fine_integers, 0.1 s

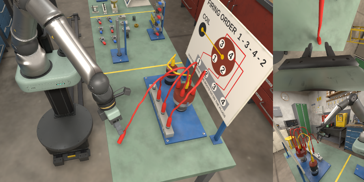R 515 369 73, 29 21 -93, 91 24 34, 44. Base. Camera 978 342 832, -64 14 -76, 21 98 1
51476,36854,7338,17877,23876,5319,4379,0,0,0

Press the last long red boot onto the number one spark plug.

51540,36929,7117,17723,23826,5153,4379,-16,4,0
